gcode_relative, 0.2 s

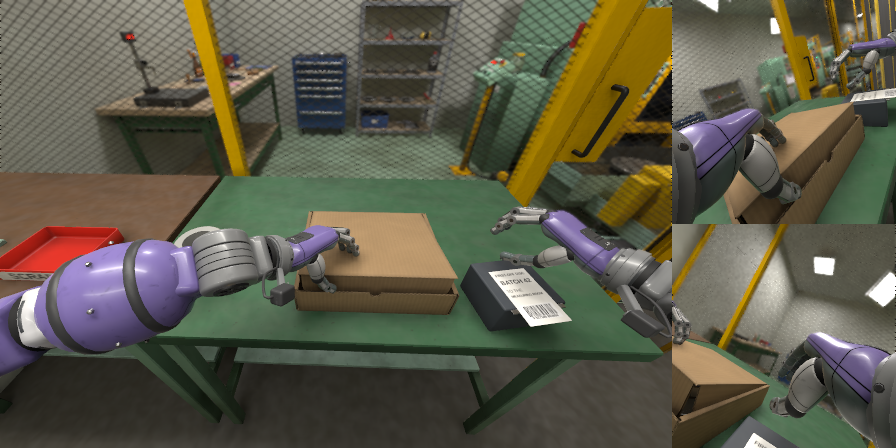R 513 -311 145, 57 44 -70, 69 22 69, 34, tips 15 22 124, 21 70 125, 4 72 125, -12 73 122. L 490 -12 96, 14 -45 -88, -79 49 -37, 68, tips 14 -8 125, 21 -90 126, 4 -93 125, -13 -91 121. Base. Head 0 39. Camera 176 0 460, 78 0 -63, 0 -100 0

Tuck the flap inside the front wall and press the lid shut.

T1 G91 G1 X-24.6 Y-8.7 Z-2.7 A-0.5 B-2.6 C-3.8 S27.6
T1 M100 (thumb) 0.1 3.5 0.0
T1 M100 (index) 0.0 -3.8 0.1
T1 M100 (middle) 0.0 -2.7 0.0
T1 M100 (ring) 0.0 -3.8 0.0
T2 G91 G1 X-10.3 Y-0.1 Z-5.6 A0.1 B4.1 C0.2 S66.1
T2 M100 (thumb) 0.3 2.1 0.3
T2 M100 (middle) 0.0 -1.2 -0.4
